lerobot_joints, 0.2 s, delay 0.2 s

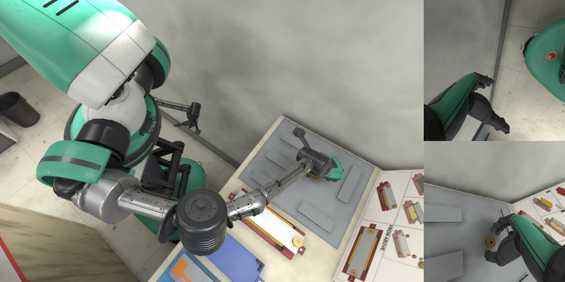R joints 108 17 -114 63 88 -41 32, 692 -31 891, 1 0 -100, 93 37 1, 45, tips 15 16 124, 23 76 125, 6 77 125, -10 40 66, -21 39 60. L joints -34 9 5 121 -7 -98 24, 96 308 605, -80 -2 -60, -51 -51 69, 96, tips 15 12 123, 21 -106 124, 4 -106 125, -13 -107 122, -28 -104 102. Torso joints 212. Base. Camera 385 -340 1574, -10 50 -86, 99 13 -4
{"right_j1.pos": 108.3, "right_j2.pos": 16.6, "right_j3.pos": -114.0, "right_j4.pos": 63.2, "right_j5.pos": 88.3, "right_j6.pos": -41.1, "right_j7.pos": 31.7, "right_grip.pos": 47, "right_thumb_x.pos": 15.3, "right_thumb_y.pos": 16.4, "right_thumb_z.pos": 124.1, "right_index_x.pos": 23.5, "right_index_y.pos": 76.4, "right_index_z.pos": 125.4, "right_middle_x.pos": 6.4, "right_middle_y.pos": 77.0, "right_middle_z.pos": 125.2, "right_ring_x.pos": -9.8, "right_ring_y.pos": 39.8, "right_ring_z.pos": 66.3, "right_little_x.pos": -21.1, "right_little_y.pos": 39.2, "right_little_z.pos": 59.7, "left_j1.pos": -34.2, "left_j2.pos": 9.4, "left_j3.pos": 4.6, "left_j4.pos": 121.0, "left_j5.pos": -6.6, "left_j6.pos": -97.9, "left_j7.pos": 24.3, "left_grip.pos": 100, "left_thumb_x.pos": 15.1, "left_thumb_y.pos": 12.0, "left_thumb_z.pos": 123.1, "left_index_x.pos": 21.1, "left_index_y.pos": -105.7, "left_index_z.pos": 124.2, "left_middle_x.pos": 4.0, "left_middle_y.pos": -106.2, "left_middle_z.pos": 125.3, "left_ring_x.pos": -12.5, "left_ring_y.pos": -106.9, "left_ring_z.pos": 121.5, "left_little_x.pos": -28.1, "left_little_y.pos": -104.4, "left_little_z.pos": 102.2, "t1.pos": 212.2, "forward.pos": 0.0, "left.pos": 0.0, "turn_left.pos": 0.0}

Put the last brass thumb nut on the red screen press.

{"right_j1.pos": 107.5, "right_j2.pos": 16.4, "right_j3.pos": -114.2, "right_j4.pos": 62.9, "right_j5.pos": 87.7, "right_j6.pos": -40.5, "right_j7.pos": 32.2, "right_grip.pos": 47, "right_thumb_x.pos": 15.4, "right_thumb_y.pos": 16.5, "right_thumb_z.pos": 124.2, "right_index_x.pos": 23.5, "right_index_y.pos": 76.4, "right_index_z.pos": 125.4, "right_middle_x.pos": 6.5, "right_middle_y.pos": 77.1, "right_middle_z.pos": 125.2, "right_ring_x.pos": -9.8, "right_ring_y.pos": 39.9, "right_ring_z.pos": 66.2, "right_little_x.pos": -20.9, "right_little_y.pos": 39.1, "right_little_z.pos": 59.7, "left_j1.pos": -34.2, "left_j2.pos": 9.4, "left_j3.pos": 4.6, "left_j4.pos": 121.0, "left_j5.pos": -6.6, "left_j6.pos": -97.9, "left_j7.pos": 24.3, "left_grip.pos": 100, "left_thumb_x.pos": 15.0, "left_thumb_y.pos": 12.0, "left_thumb_z.pos": 123.1, "left_index_x.pos": 21.1, "left_index_y.pos": -105.6, "left_index_z.pos": 124.2, "left_middle_x.pos": 4.0, "left_middle_y.pos": -106.2, "left_middle_z.pos": 125.3, "left_ring_x.pos": -12.6, "left_ring_y.pos": -106.9, "left_ring_z.pos": 121.5, "left_little_x.pos": -28.1, "left_little_y.pos": -104.4, "left_little_z.pos": 102.2, "t1.pos": 212.2, "forward.pos": 0.0, "left.pos": 0.0, "turn_left.pos": 0.0}
